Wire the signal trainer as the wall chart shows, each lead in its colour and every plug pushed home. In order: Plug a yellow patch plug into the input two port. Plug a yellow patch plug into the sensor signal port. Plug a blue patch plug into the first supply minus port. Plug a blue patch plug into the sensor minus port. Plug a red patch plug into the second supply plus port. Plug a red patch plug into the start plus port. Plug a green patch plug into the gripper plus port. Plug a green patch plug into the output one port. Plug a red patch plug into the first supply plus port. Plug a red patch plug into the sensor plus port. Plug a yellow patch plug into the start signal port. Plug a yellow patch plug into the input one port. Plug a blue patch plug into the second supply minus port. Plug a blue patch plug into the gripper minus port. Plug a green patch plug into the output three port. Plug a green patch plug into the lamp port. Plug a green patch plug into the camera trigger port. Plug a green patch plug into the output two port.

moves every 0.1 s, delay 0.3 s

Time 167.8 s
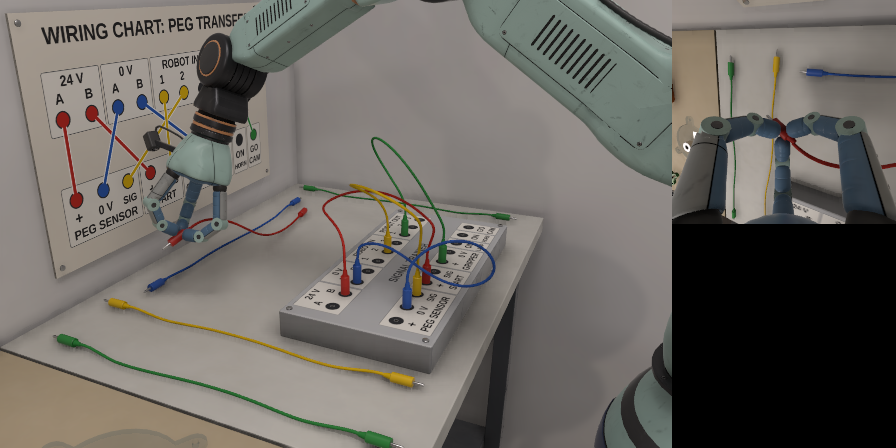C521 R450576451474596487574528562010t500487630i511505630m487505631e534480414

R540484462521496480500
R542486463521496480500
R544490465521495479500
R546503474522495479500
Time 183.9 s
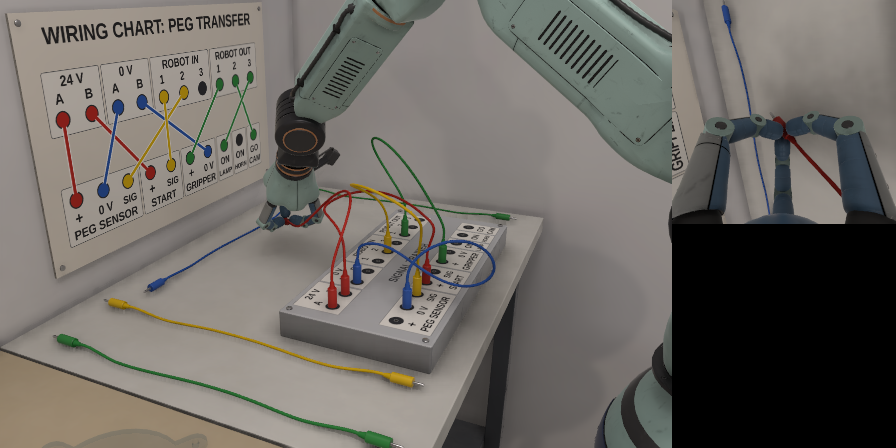C521 R479593506484582555523557421008t500490630i512505632m488505632e537485426

R499451500494525512500t500499501i489499492
R499446500493528513500
R500444498494530513500
R500445496495531513500t500500501
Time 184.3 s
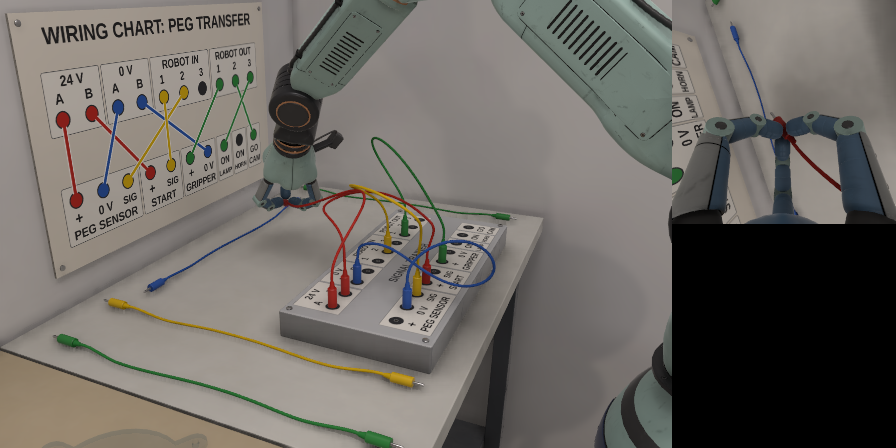C521 R479579506487583554500554416008t500489631i511505632m488505632e541479422

R501447490495531513500
R504452478496531513500
R507461466498531512500
R509474455499532511500m511499493
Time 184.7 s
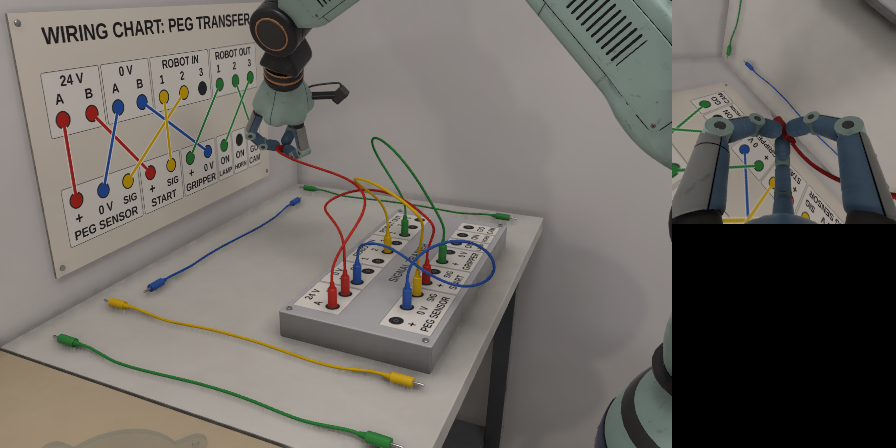C521 R479557505493585552457544421009t500489631i511505632m488505632e545474419

R510486449499532511500
R511495446500531512500
R512500445501531512500
R512501444501532512500
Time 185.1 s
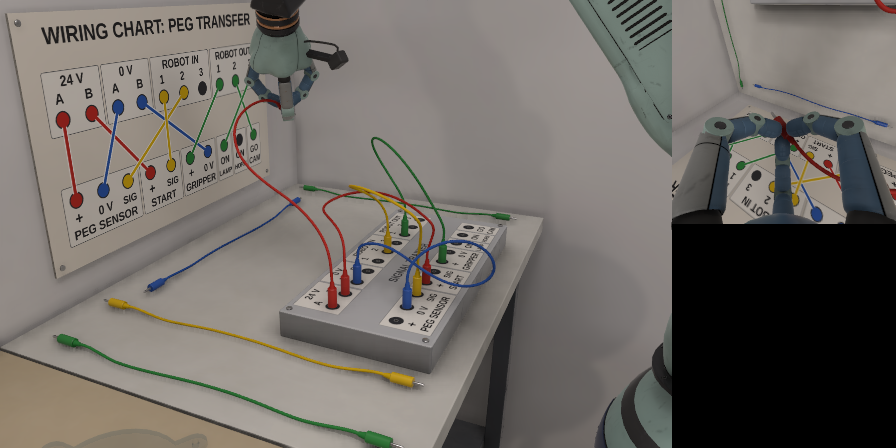C521 R482540491501587550418529450009t500488632i511505632m488505632e550466409

R512501444502532511500
R512501444503532511500
R512502444504532512500
R512502444505531512500
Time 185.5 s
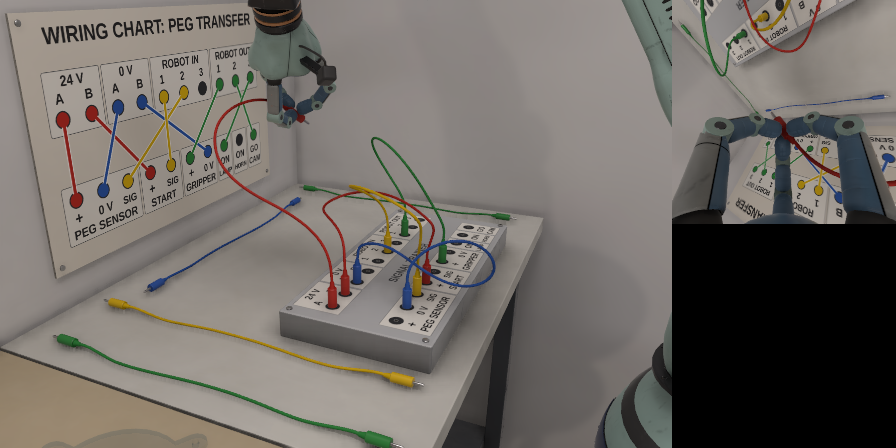C521 R489538464509587549400509501009t500488632i512505632m488505632e558458396

R512502444506531512500
R511501444507531512500
R511502444508531512500
R512502444509530512500
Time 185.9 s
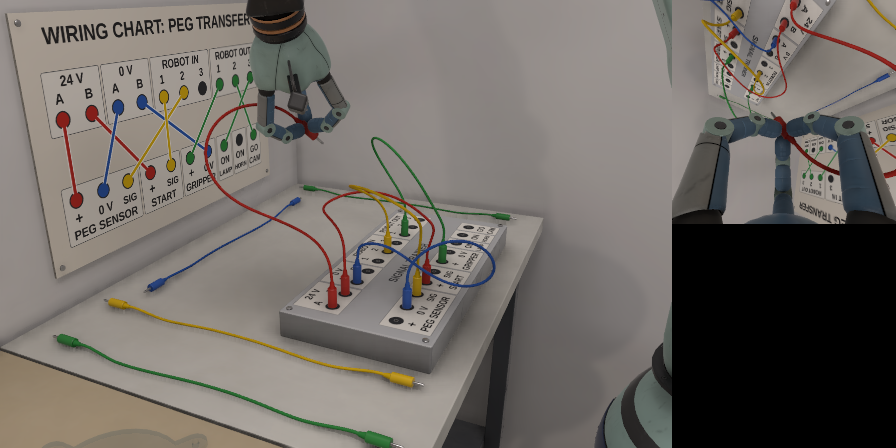C521 R494538439516585550412489547009t500488632i512505632m488505632e564455389

R513506446510529513500
R517515450511529513500
R520526463511529513500
R520539485512528514500
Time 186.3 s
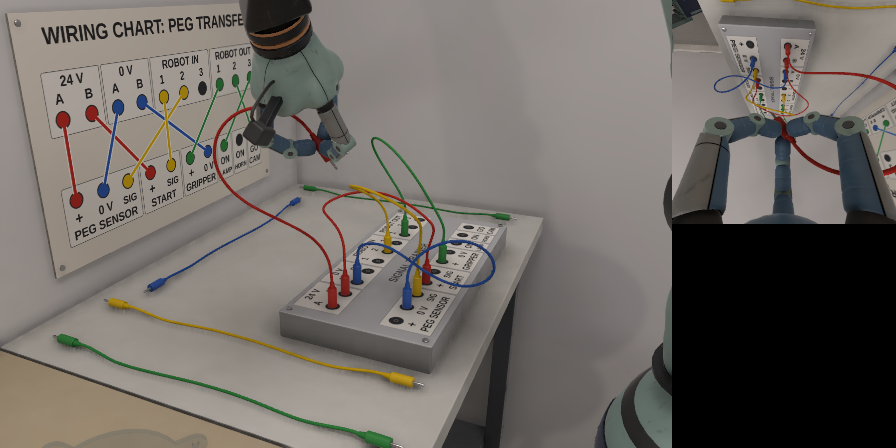C521 R499539418522582552441469574009t500488632i512505632m488505632e565454385

R520548505513528515500
R518549519513527515500
R517547526513525515500
R516546528513521513500
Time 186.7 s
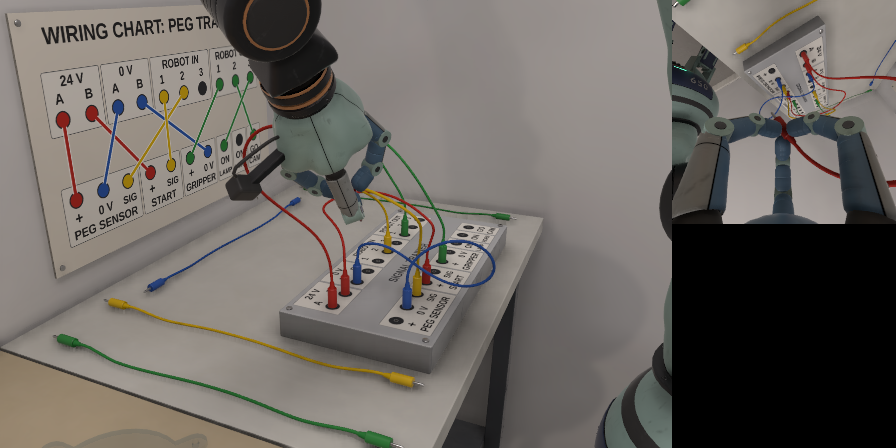C521 R508549403529578556486446583009t500488632i512505632m488505632e562455382

R515543526510515511500
R512536522505507506500
R510528517t500500501
R507520512
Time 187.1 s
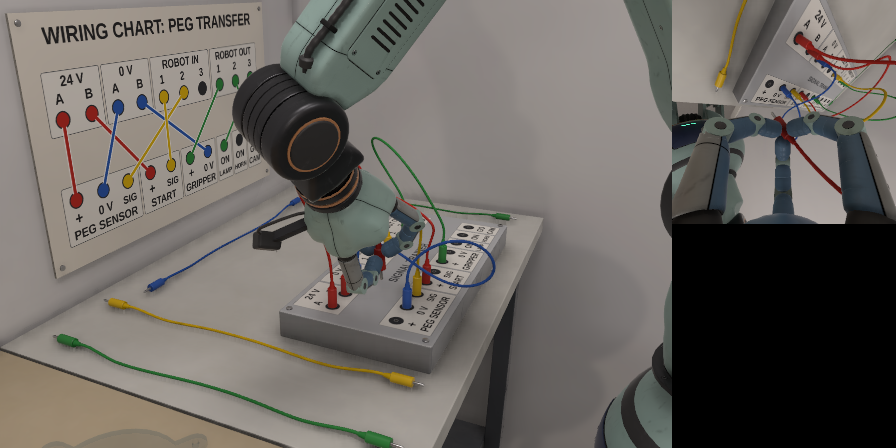C521 R517573415534572560531431565009t500488632i512505632m488505632e549462384

R504512507
R502506504
hold
R500500500
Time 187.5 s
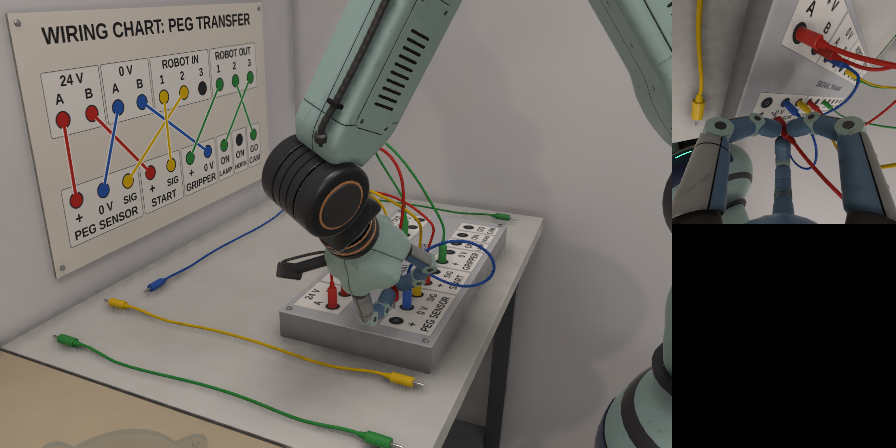C521 R520583421534572560536430562009t500488632i511505632m488505632e544465386

hold
Ri489499493
hold
Rm511499493
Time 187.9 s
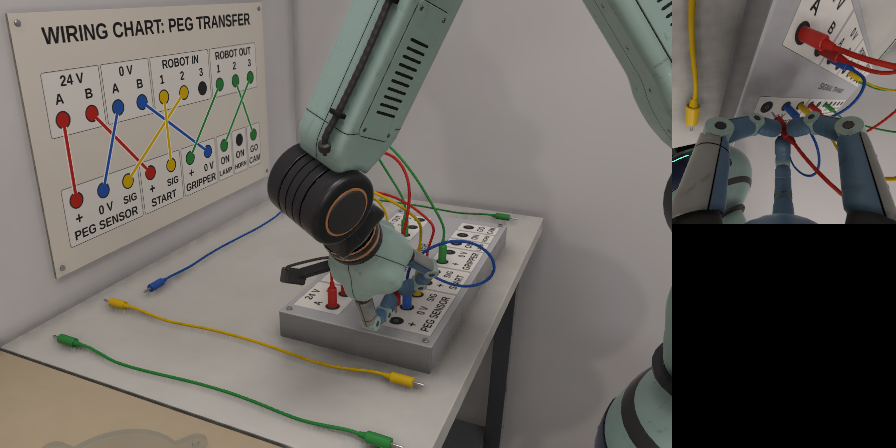C521 R521585423534572561536431562009t500488633i511505632m488505632e543465386

Rt500500499
hold
hold
hold
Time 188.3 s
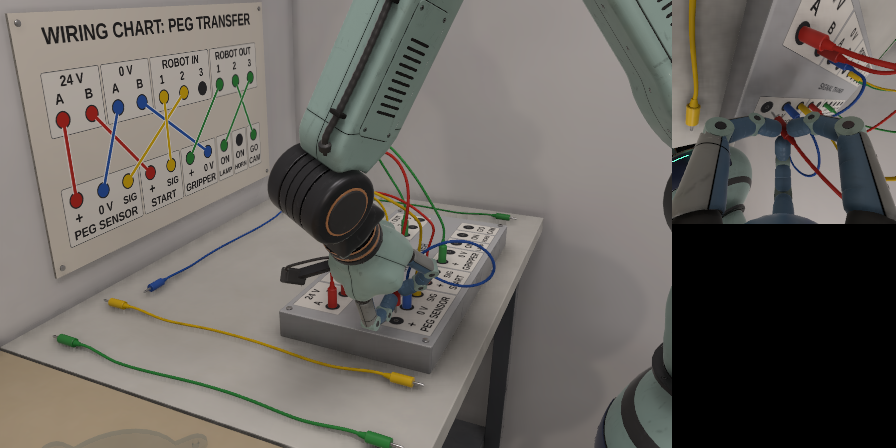C521 R521585422534572561536431562009t500488633i511506632m488505632e543465386

hold
hold
hold
hold
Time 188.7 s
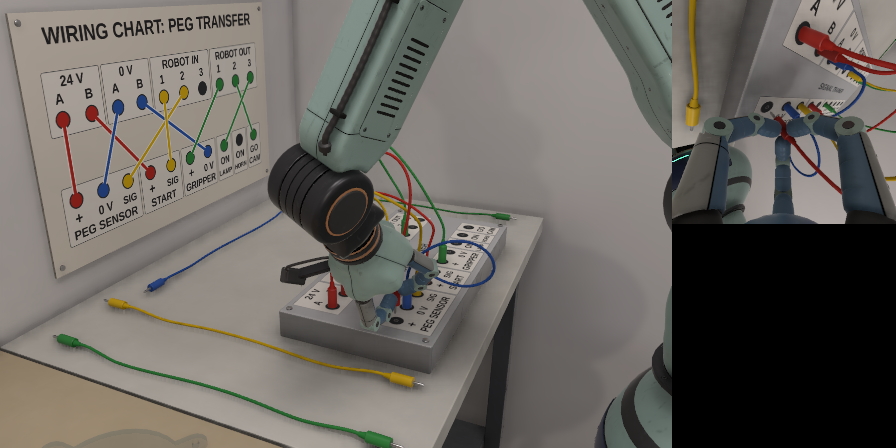C521 R521585422534572561536431562009t500488632i511506631m488505632e543465386

R501503502496500502500
R503506504493500504500
R503506503
R501505501
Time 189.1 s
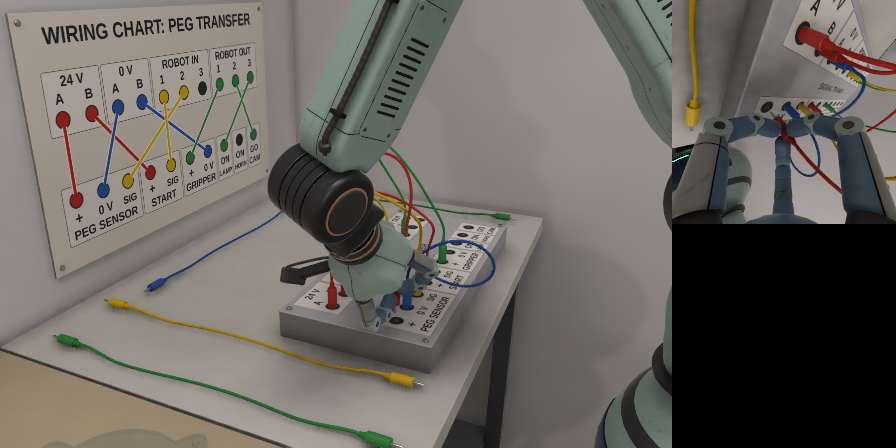C521 R521585422534572561536431562009t500488632i511506631m488505631e543465386

R499505500
R500505500
R500505500
R500505500
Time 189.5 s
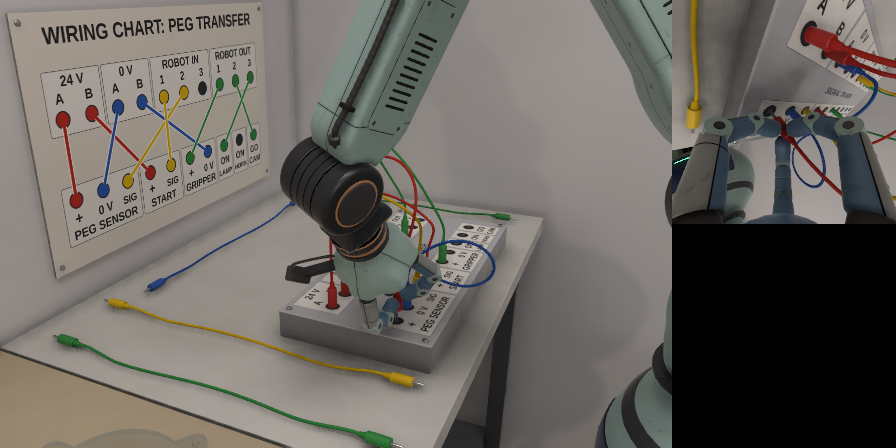C521 R521588423531577556538436567009t500488632i511506631m488505631e544465388

R500504500i490498494
hold
hold
hold
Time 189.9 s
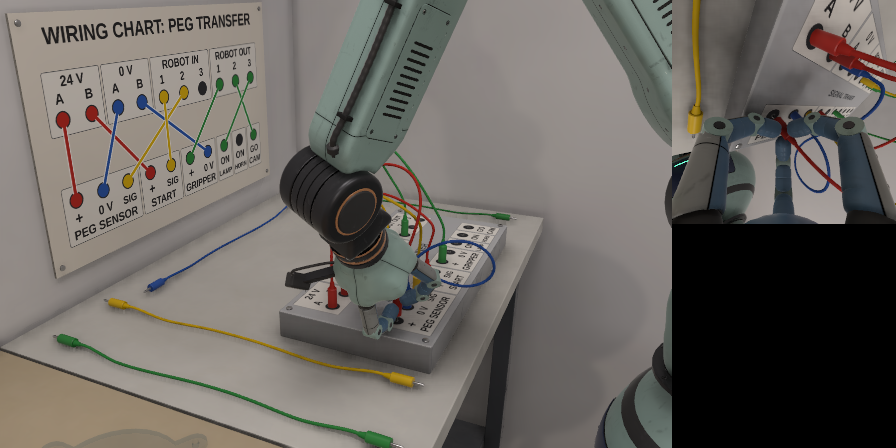C521 R521590423532577556538436567009t500488632i511506631m488506632e543466388

hold
hold
R500500500
hold
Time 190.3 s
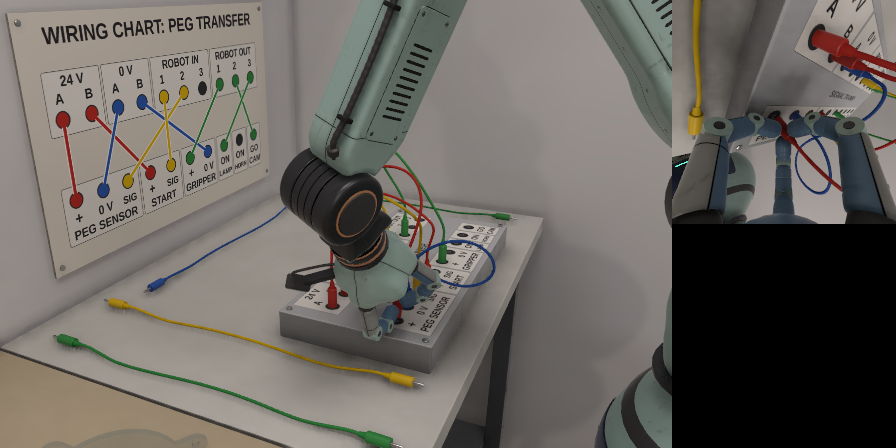C521 R522590423531577556538436567009t500488632i511506631m488506631e543466388

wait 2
R500500501494500503500i491498494m509498494
R501500502488500506500i496499498m504499498
R501500502486500508500t500499500i501500500m499500500
R501500502487500508500t500498500i501501500m499501500
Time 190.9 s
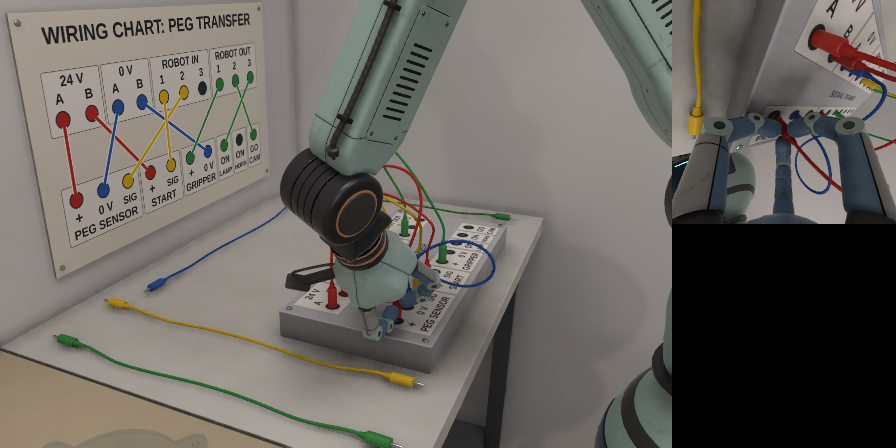C521 R521590423531577555538437567010t500488632i511506631m488506631e545464389

R501499503487500508500
R501499503487500508500
R502499503486500508500
R501499502487500507500
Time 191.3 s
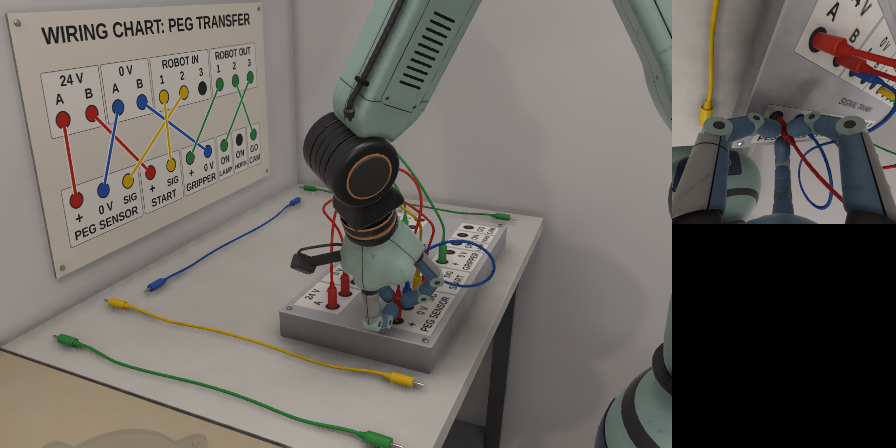C521 R522590423523589540544454577011t500487632i512506631m487505631e552461391

R500499502493500504500
R500500501498500502500m501500500
Rt500501500
Rt500500501i497499501m503499501
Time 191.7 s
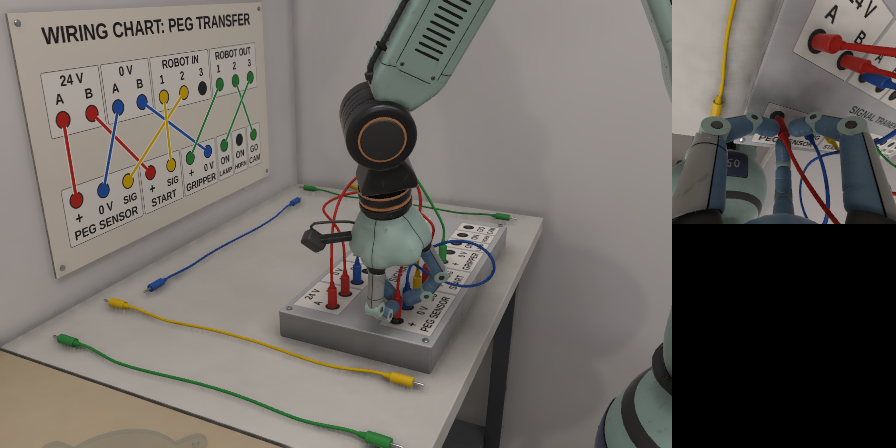C521 R522590424512597521548475584013t500486632i513507631m487507631e559457394

Rm503499501
Ri501501501m500501501
R500502499t500505497i496498496m505497496
R499503499t500509494i491494492m510494491
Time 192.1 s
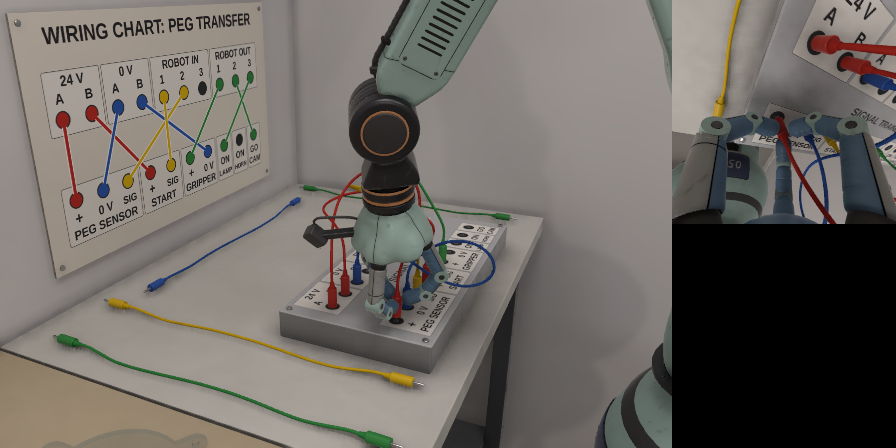C521 R522590424511597520548478585012t500485632i512507632m488507632e560457394

R499504499t500511492i487492489m513492488
R500506500t500512492i487492489m514491488
R501507501t500513492i486491488m515491488
R501507502t500514491i485491488m516490487
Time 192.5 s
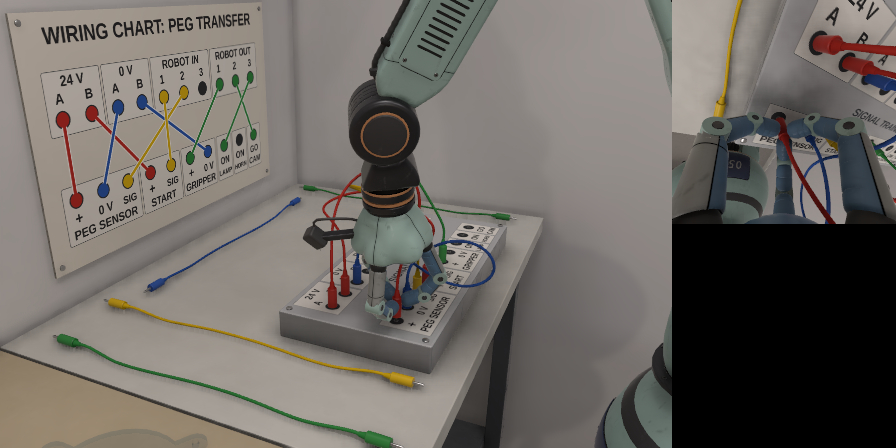C521 R522590423511597520548478585009t500487632i510506631m490506631e560457394

R501508502m516489487
R501507502500500499500
R501506502i484490487m516490486
hold
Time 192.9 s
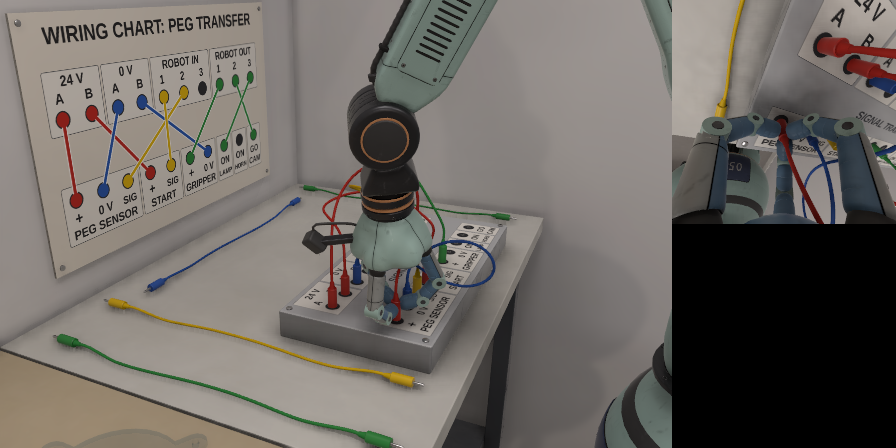C521 R521592423511598519548478585008t500487631i509506630m490507630e558458394

hold
hold
hold
R501501502
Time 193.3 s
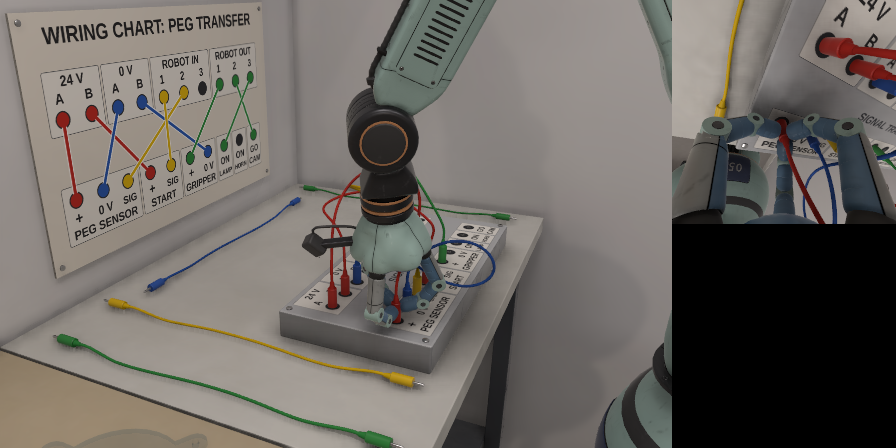C521 R521592423511598519548478585008t500487630i509506630m490507630e558458395

R501498502t500510494i488492491m513492491
R501497502t500504498i495497497m505497497
R500495501t500499499i501501500m500501500
R500487501t500497498i502502499m498502499
R500477501t500501499i499500499m501500499
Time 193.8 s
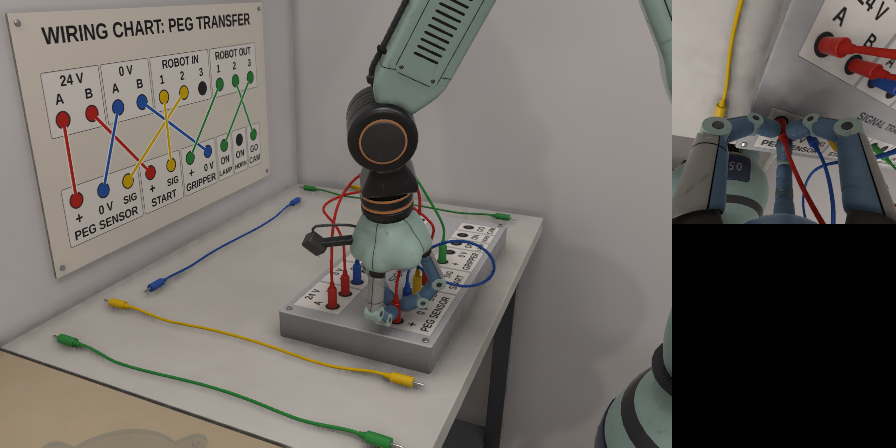C521 R522592423511598519548478585008t500487632i509506630m490506631e558458394

R501466500t500498500i503502500m498501500
R500455500t500494501i507504501m493504501
R500445500t500482503i518510504m482510504
R500440499499499500500t500480510i526514516m474514515
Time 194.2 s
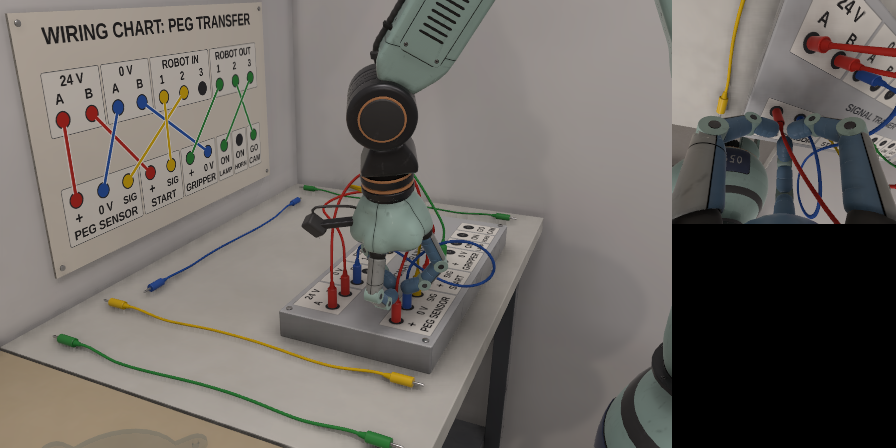C521 R522582424511597519548478585010t500486631i510507630m489507630e566454391

R499439494498493500500t500476514
R498444485496486501500t500489509i505502500m496502500
R495465468493477502500t500491505i506504503m494503503
R492488453491469502500t500500501i503502503m497502503
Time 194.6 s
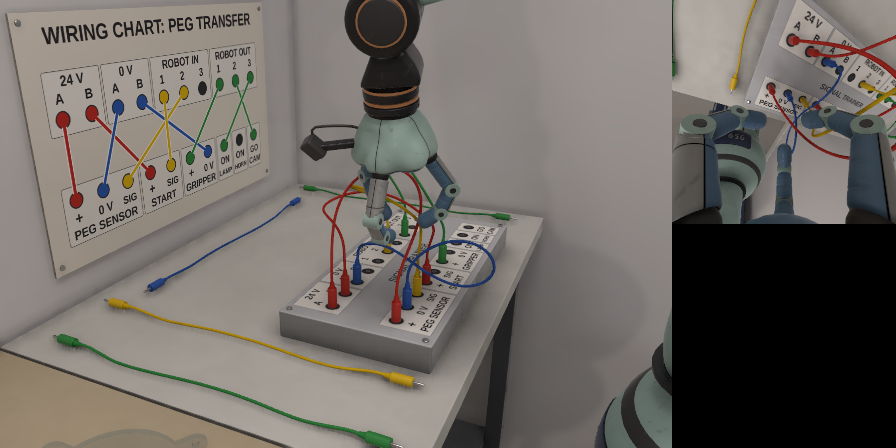C521 R521557423509598519544479587061t500463641i534520644m466520643e584450384

R492512449491466502500t500489501i515509505m485509505
R492529451490465503500t500485501i513507502m487508502
R493542458489465503500t500474501i521512500m479512500
R494550467489465504500t500487501i503501500m497501500
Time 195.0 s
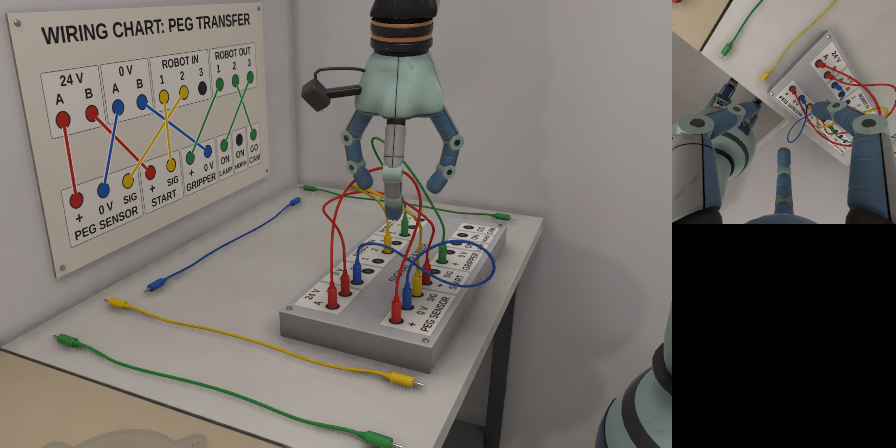C521 R519550405500600510505490599076t500455646i540523646m460523646e595449382

R495553478490467504500t500491500i508504500m492504500
R497553487491469504500t500487500i514508500m486508500
R499545494493476503500i518511500m482511500
R500536499495484502500t500490500
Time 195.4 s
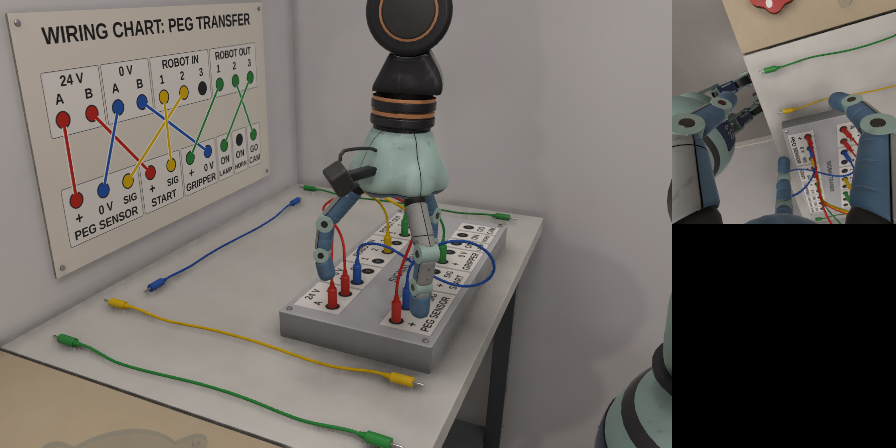C521 R516567390495600495460503591110t500434647i553531647m447531647e588449384

R501526500497492501500t500493499
R501518500
R501510500t500498500
hold
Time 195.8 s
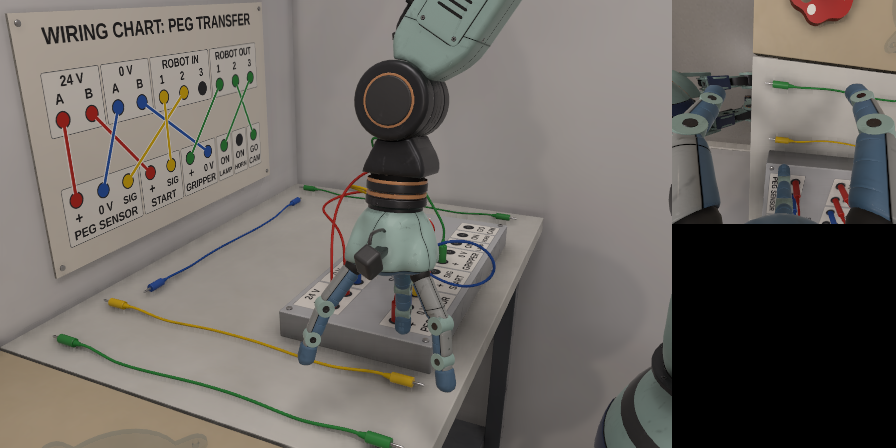C521 R516585388495599484433509574142t500421647i571541647m429541647e570453388

Rt500501500
hold
hold
R500511500500499500500
R500521500
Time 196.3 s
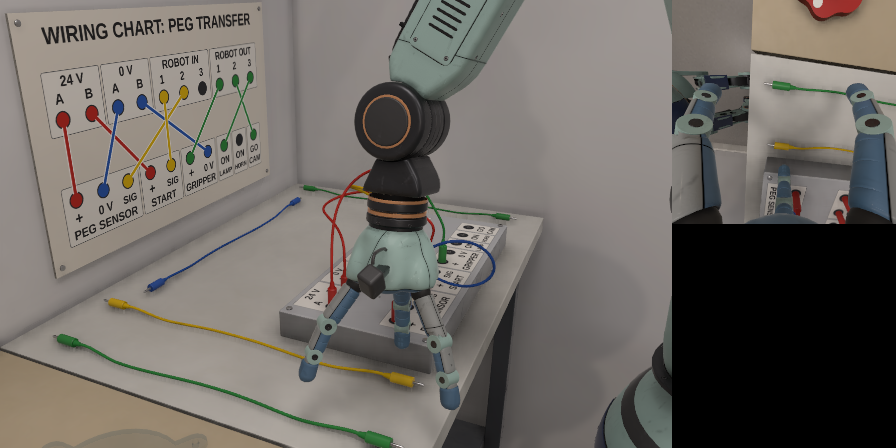C521 R516588388495598483433509573142t500418647i571541647m429541647e566454389

R499521500
R499516500500500501500
R499510498
R498506495
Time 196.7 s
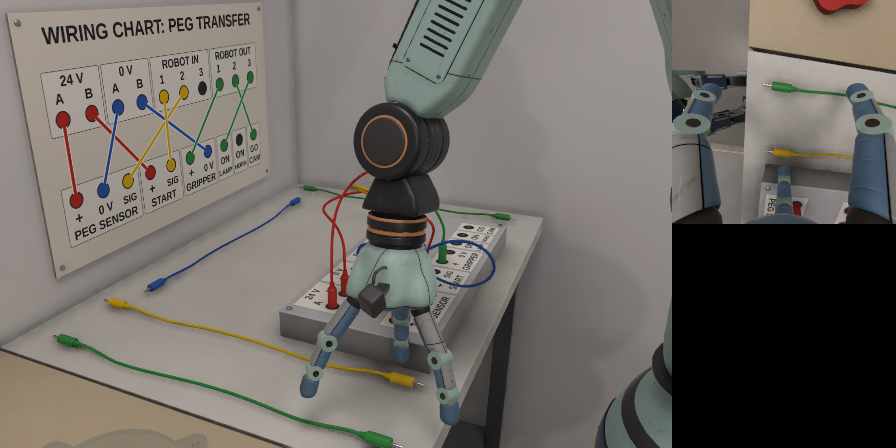C521 R516595388495598483432509573142t500418647i571541647m429541647e559457390

R496503491
R494501488
R493500486
R493500486
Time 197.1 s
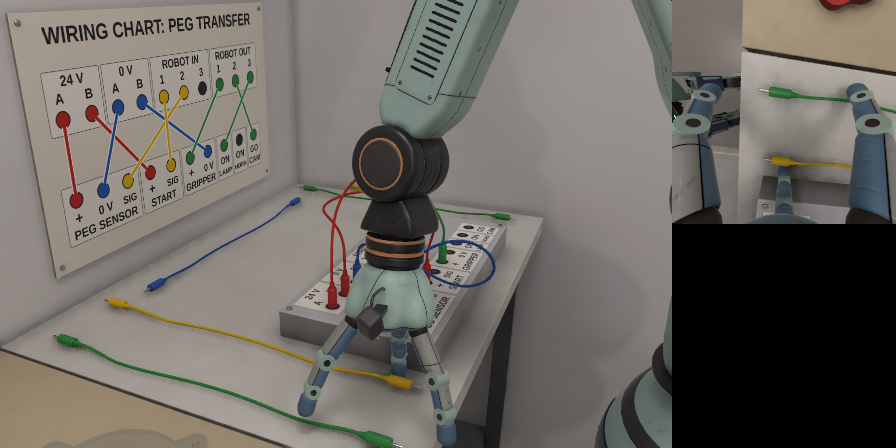C521 R515598386495598483432509573142t500418647i571541647m429541647e556458391

R494500487m501499500
R495500489
R496499494
R498498498
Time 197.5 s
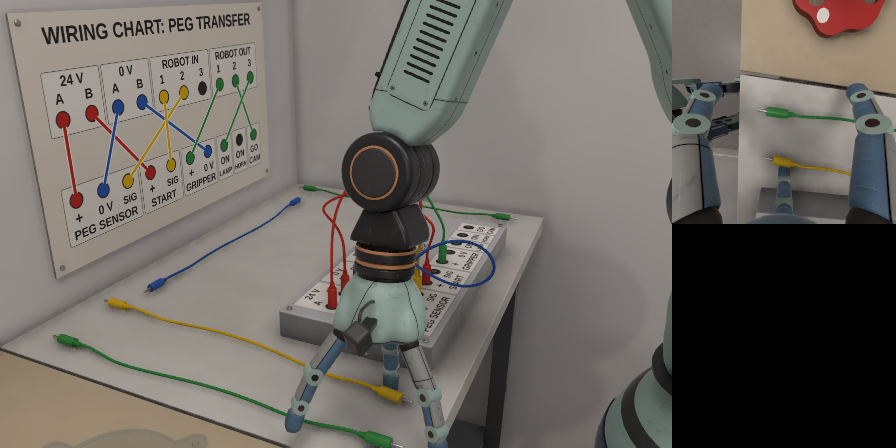C521 R512598380495598484432508573142t500418647i571541647m429542647e554459389

R500493501
R502489503
R502486503m499500500
R501486502
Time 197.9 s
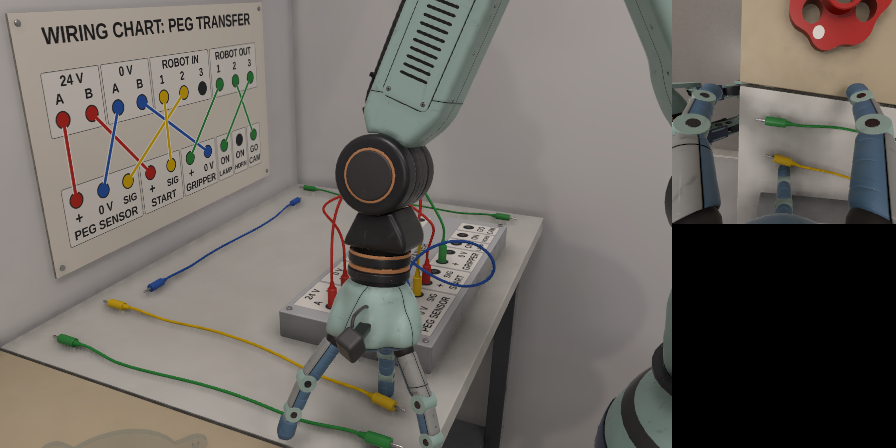C521 R511598378495598483432509573142t500418647i571541647m430541647e554459388

R500491501
R500495500
hold
hold
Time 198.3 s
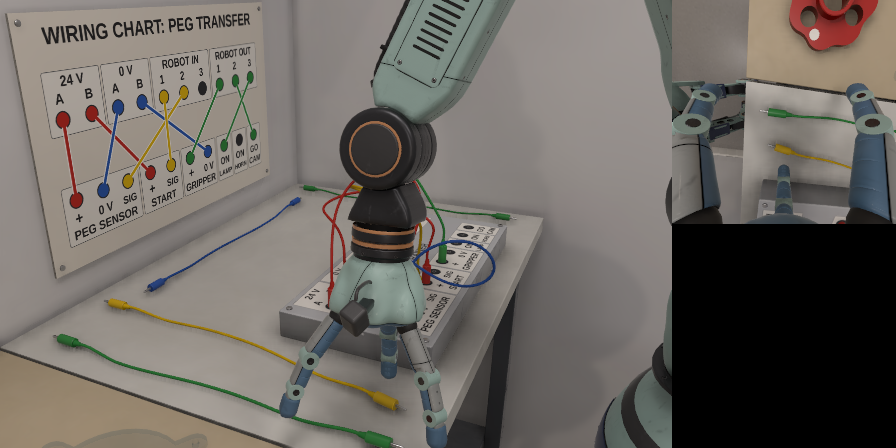C521 R512592379494598483432508573142t500418647i571541647m429541646e560456387

hold
hold
hold
R501494505t500512500i489494500m511494500
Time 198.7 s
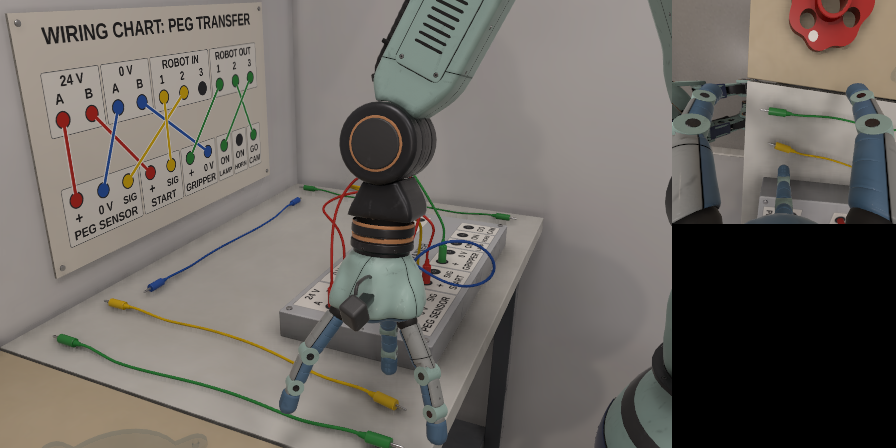C521 R512591379494598483432509573142t500418647i571541647m429541647e561456387

R502489511500499498500
R502492514497494492500t500511500m510495500
R501498514493489484500t500507500i492495499m509495500
R500501513491485477500t500506500i492495499m510495500
R499503511490483475500t500505500i491495500m509495500
